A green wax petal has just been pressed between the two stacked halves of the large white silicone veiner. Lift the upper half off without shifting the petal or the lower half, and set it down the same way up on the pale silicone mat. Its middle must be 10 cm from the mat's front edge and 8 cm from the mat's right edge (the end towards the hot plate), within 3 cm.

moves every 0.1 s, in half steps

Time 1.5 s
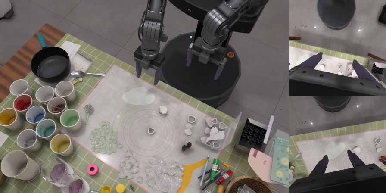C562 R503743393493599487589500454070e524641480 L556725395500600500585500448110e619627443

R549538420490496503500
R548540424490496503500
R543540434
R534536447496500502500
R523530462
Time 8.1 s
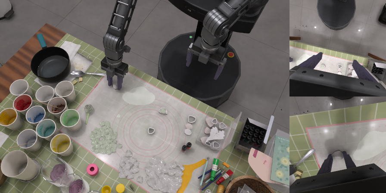C562 R463773405491598482590500456038e502658479 L556725395500600500585500448110e619627443

R502500502
hold
hold
R500500502500500500530
hold
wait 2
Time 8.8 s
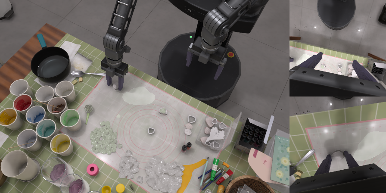C562 R463773405491598481590500456052e502658479 L556725395500600500585500448110e619627443

hold
hold
hold
hold
R502492502
R502482502
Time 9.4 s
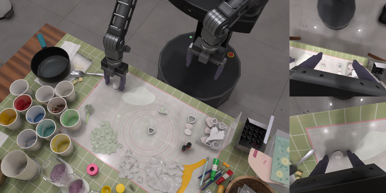C562 R463772405491598481590500456068e502658479 L556725395500600500585500448110e619627443

R502464504
R503446506
R505430508
R507420513
R508422517
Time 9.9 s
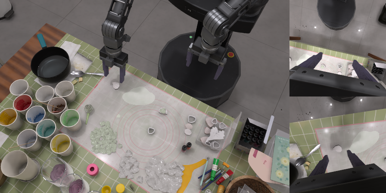C562 R464757407491598481590500456068e505648485 L556725395500600500585500448110e619627443

R509430517
R509444517
R509456515
R505472512
R503488506
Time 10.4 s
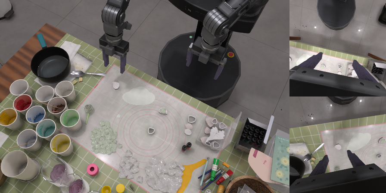C562 R466743411491598481590500456068e507640492 L556725395500600500585500448110e619627443

hold
hold
hold
hold
hold
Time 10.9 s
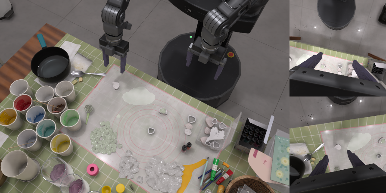C562 R466743410491598481590500456068e507640491 L556725395500600500585500448110e619627443

hold
hold
hold
hold
hold
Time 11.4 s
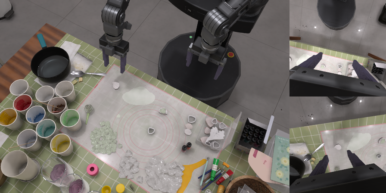C562 R466743410491598481590500456068e507640491 L556725395500600500585500448110e619627443

done
